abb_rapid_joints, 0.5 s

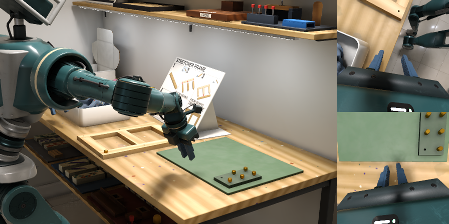R joints 59 96 -78 127 -113 53 36, 382 -400 878, 42 2 -91, 4 -100 0, 20. L joints 11 88 -24 125 -77 67 -60, 322 293 889, 0 -42 -91, -100 -1 0, 50. Torso joints 369. Base. Camera -669 -1429 1445, 66 70 -28, 73 -68 1
T_ROB_R: MoveAbsJ [59.3,96.0,-77.6,126.5,-113.4,52.8,36.4], vmax, fine, tool0;
T_ROB_R: g_MoveTo 20.0;
T_ROB_L: MoveAbsJ [11.0,88.3,-23.9,125.0,-77.3,66.6,-59.6], vmax, fine, tool0;
T_ROB_L: g_MoveTo 49.8;
Set_torso [369.1];
Set_base [0.0,0.0,0.0];

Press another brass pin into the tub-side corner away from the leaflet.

T_ROB_R: MoveAbsJ [59.2,95.1,-75.6,115.9,-114.1,56.7,48.4], vmax, fine, tool0;
T_ROB_R: g_MoveTo 24.0;
T_ROB_L: MoveAbsJ [11.0,88.3,-23.9,124.9,-77.3,66.6,-59.6], vmax, fine, tool0;
Set_base [0.1,0.0,0.0];
